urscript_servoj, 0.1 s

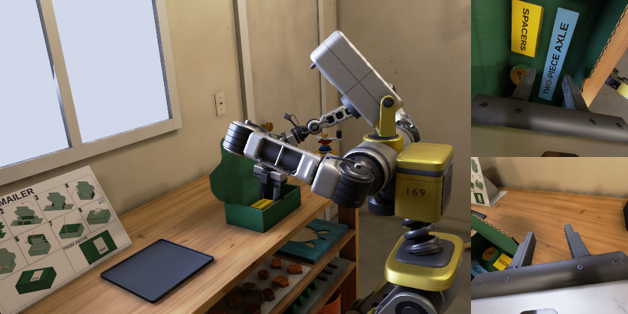R joints 131 61 -145 106 -67 2 -8, 572 -239 176, 77 51 -38, 55 -83 -1, 50. L joints 111 11 -112 97 -81 69 -9, 435 -6 73, 18 0 -98, -98 3 -18, 47. Torso joints 342. Base. Camera -277 1074 622, 59 -76 -29, -80 -59 -10
servoj([2.2941, 1.0674, -2.5294, 1.8568, -1.1715, 0.0285, -0.1474]) # right
rq_move(139) # right
servoj([1.9444, 0.1881, -1.9557, 1.6999, -1.4144, 1.2041, -0.1506]) # left
rq_move(147) # left
set_torso([0.342])
set_base([0.000, 0.000, 0.0000])

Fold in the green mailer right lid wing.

servoj([2.2969, 1.0649, -2.5344, 1.8575, -1.1711, 0.0254, -0.1459]) # right
servoj([2.0171, 0.2822, -1.8826, 1.7112, -1.3222, 1.2678, -0.2360]) # left
set_base([0.000, 0.000, -0.0002])
